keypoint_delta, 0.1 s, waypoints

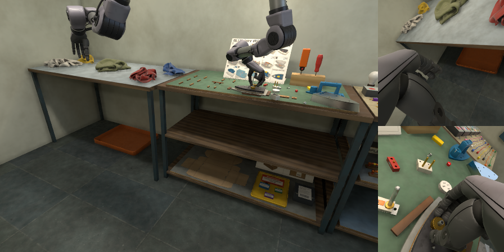R 391 307 1223, 0 100 0, 98 0 -21, 22, tips 14 27 124, 22 64 125, 5 64 125, -12 43 56, -28 40 51. L -545 156 1167, 0 100 0, 47 0 -88, 96, tips 15 12 123, 26 -105 124, 5 -106 125, -16 -106 122, -40 -102 103. Base. Camera 1141, 0 43 90, 100 -1 0

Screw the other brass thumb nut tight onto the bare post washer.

R499500500492500502510500499t501496500i500504500m500505500r500498505l501498505 L500500500 B500500500
